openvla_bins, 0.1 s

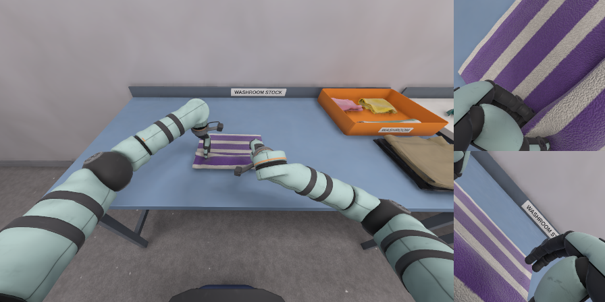R 96 18 564, 1 40 92, 2 -92 40, 58, tips 13 4 105, 18 75 105, 3 75 105. L -85 18 627, -1 97 23, -2 23 -97, 13, tips 13 -26 105, 18 -50 106, 4 -52 105. Base. Head 0 34. Camera 1295, 0 -69 -73

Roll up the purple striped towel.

128 133 130 140 127 128 185 128 128 128 128 128 128 128 128 128 128 128 128 128 128 128 27 128 128 128 128 128 128 128 128 128 128 128 128 128 128
